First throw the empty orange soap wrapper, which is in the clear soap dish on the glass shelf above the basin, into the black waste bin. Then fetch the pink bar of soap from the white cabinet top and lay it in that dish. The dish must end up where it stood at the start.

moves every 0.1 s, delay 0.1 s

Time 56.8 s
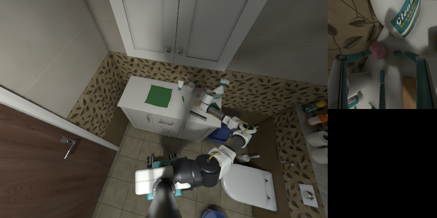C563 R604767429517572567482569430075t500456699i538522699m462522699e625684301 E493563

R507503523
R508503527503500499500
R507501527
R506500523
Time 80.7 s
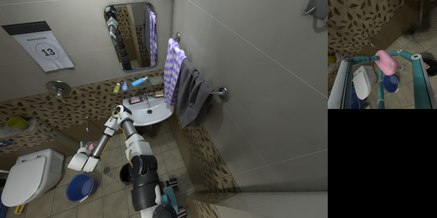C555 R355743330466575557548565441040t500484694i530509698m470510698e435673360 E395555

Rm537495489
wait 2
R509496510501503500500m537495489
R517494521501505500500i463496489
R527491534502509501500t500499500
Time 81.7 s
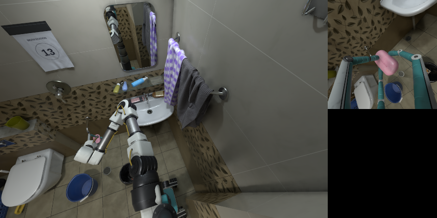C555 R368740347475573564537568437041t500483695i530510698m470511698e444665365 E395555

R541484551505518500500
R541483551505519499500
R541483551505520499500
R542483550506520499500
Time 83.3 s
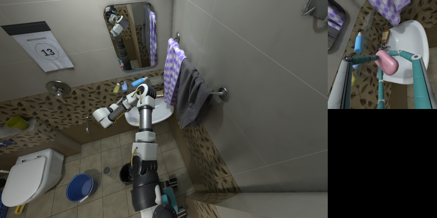C555 R429715420544553573485584448042t500483695i530510698m470512698e479634370 E395555

R541477551506516499500e510496499
R541477551506515499500i463496489
R541477551506514499500t500506498i468488490m532487490
R541477551505513499500
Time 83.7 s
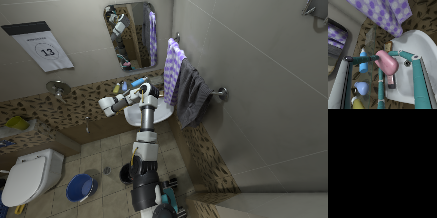C555 R442708435556548567478587456042t500483695i530510698m470512698e482632369 E395555

R541477551505513499500i468489490m532488490
R541476551505512499500i467492490m533491490
R540476551505511500500m534492490
R540475551505510500500e492509503
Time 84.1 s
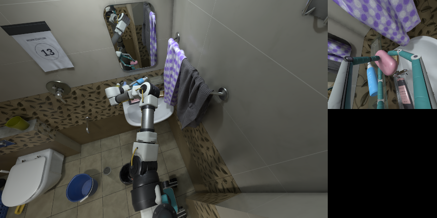C555 R458700455568543559472590466040t500485694i530508698m469509698e483630368 E395555

R540475549504510499500t500503499i467493490m534492490
R537477546504508499500
R533479540503506499500i466493490m535493490
R527483533503504500500
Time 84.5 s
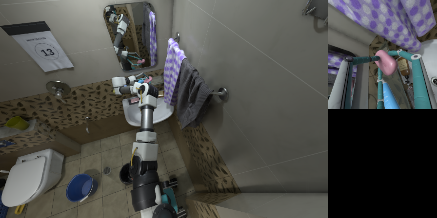C555 R470693469574541554470591472040t500485694i530508698m469509698e481632369 E395555

R521486524503503500500
R513490514i466494489
hold
Ri465494489m535493489
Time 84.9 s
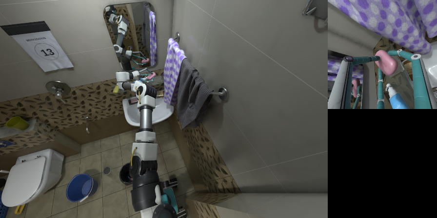C555 R477689477576539552469592476040t500485694i530508698m469510698e479634369 E395555

hold
Ri465495489
Rm536493489
hold
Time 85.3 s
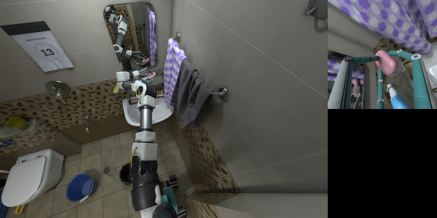C555 R477689478576539552469592476039t500485694i530509698m469510698e479634369 E395555

Rt500502500i464494489
R500499497t500501500
hold
Rm537494489
Ri464495489
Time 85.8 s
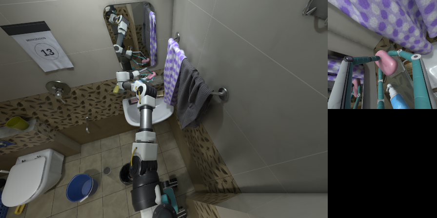C555 R477689477576539552469592476040t500485694i530509698m469510698e479634369 E395555

hold
Rt500501500i463495489
hold
R503503502
R508511509500501500500
R514520516t500501500i463495488
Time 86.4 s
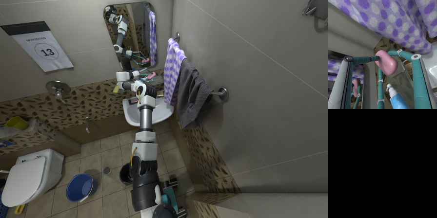C555 R477690478576539552469592476040t500485694i530509698m470510698e478635369 E395555

R517526520501501500500t500499500
R517527520
R514524516
R511520512
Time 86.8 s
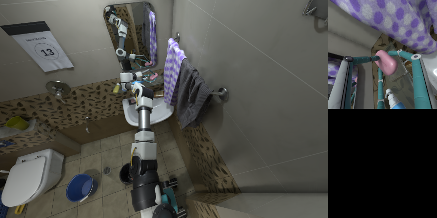C555 R482698484577539551469592477040t500484694i530509698m470510698e473641370 E395555

R509517507500500501500
R508515505
R506514502i462496488
R505510500
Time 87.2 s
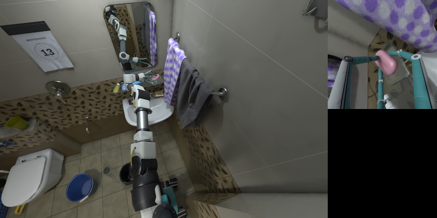C555 R485705489576539551468592477040t500484694i530509698m470510698e469647370 E395555

R503505498m537494489
Ri463496489m537495489
hold
hold
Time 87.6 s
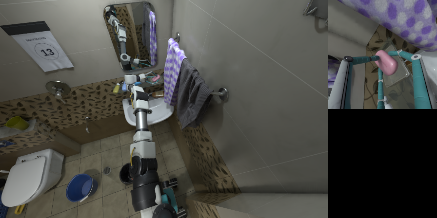C555 R486708490576539551468592477041t500484694i530509698m469510698e467649370 E395555

Ri475492493m528496493
Ri490499498m510499498
Rt500499500i500501500m499500500
Rt500499500i500502500m499500500
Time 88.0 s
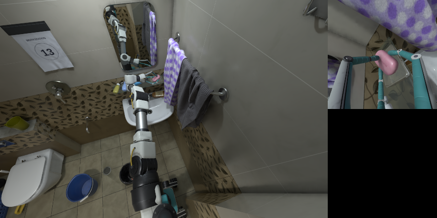C555 R486708490576539551468592477043t500483694i532509698m468512698e467649370 E395555

Rt500498500i501501500m499500500
Rt500497500i501501500m499501500
Rt500489502i503505500m496504500
Rt500483504i504508501m495507501
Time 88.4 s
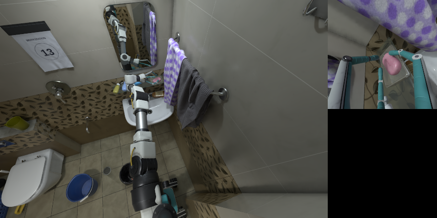C555 R486708490576539551468592477049t500478695i533512698m466513698e467649370 E395555

Rt500484504i502507501m498507501
Rt500490503i501504501m501504501
Rt500495501i500502500
Rm501501500
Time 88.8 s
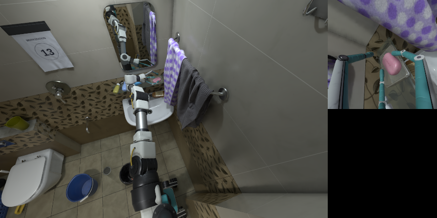C555 R486708490576539551468592477067t500462699i535519699m465519699e467649370 E395555

R501498494t500498500i500501500
R497489490
R492480486
R488473480
R485472473499498501500
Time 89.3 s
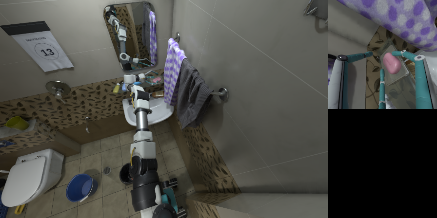C555 R484705489576539551468592477068t500460699i535520699m465520699e469647370 E395555

R482473464498497502500
R479475455497495504500e534471495
R476477448496494504500
R474478444496493505500
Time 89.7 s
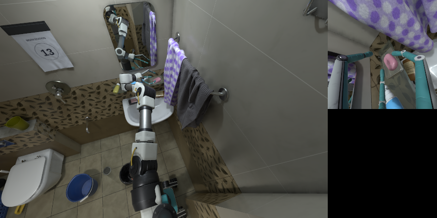C555 R478697479574542553467591474068t500460699i535520699m465520699e479635369 E395555

R474479443496493505500
R474479442495493505500
R474480442495493505500
R474481443495493505500
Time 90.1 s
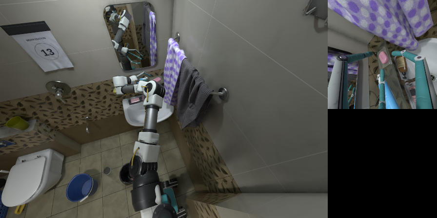C555 R467690458565549558464587466068t500460699i535520699m465520699e494623364 E395555

R476483448496494505500
R479485454496494504500
R483488463496496503500
R487490471497497502500e499489495
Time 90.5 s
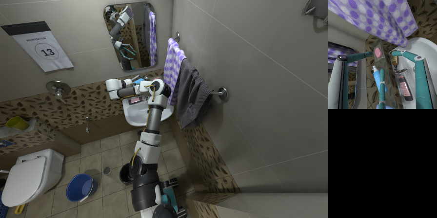C555 R459685442557555561463584459068t500460699i535520699m465520699e500619362 E395555

R492493482498498502500e495489496
hold
hold
hold
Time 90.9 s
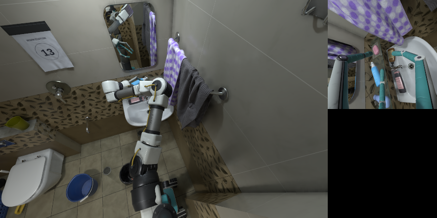C555 R456683437555557561463582457068t500460699i535520699m465520699e500615360 E395555

R500499499
hold
hold
hold
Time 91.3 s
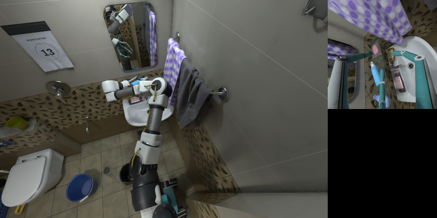C555 R456683436555558561462582456068t500460699i535520699m465520699e500615360 E395555

hold
hold
hold
hold
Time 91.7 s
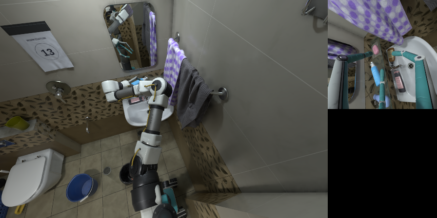C555 R456683436555558561462582456068t500460699i535520699m465520699e500615360 E395555

hold
hold
hold
hold
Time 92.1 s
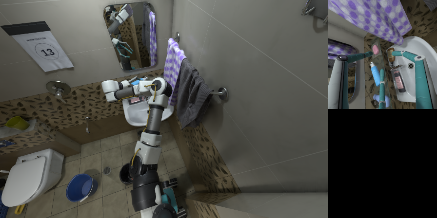C555 R456683436555558561462582456068t500460699i535520699m465520699e500615360 E395555

done
